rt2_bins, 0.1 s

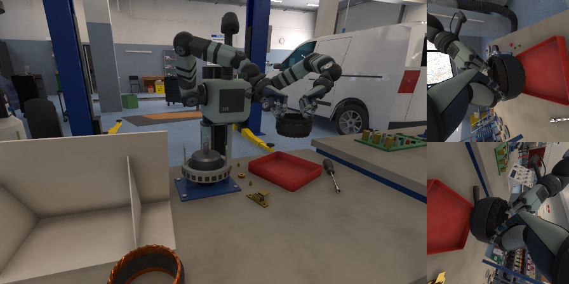R 538 11 218, 55 -17 -82, 30 95 1, 0, tips 12 33 104, 14 45 105, 5 38 53, -8 36 47. L 574 118 218, 54 -18 -82, 31 95 -1, 0, tips 14 -37 103, 14 -49 104, 5 -38 52, -9 -36 47. Base. Camera 1186 -462 384, -89 30 -33, 32 95 1

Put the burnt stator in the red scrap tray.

0 127 124 112 128 128 128 255 128 128 128 128 128 128 128 128 128 128 128 128 127 124 112 128 128 128 255 128 128 128 128 128 128 128 128 128 128 128 128 128 128 128
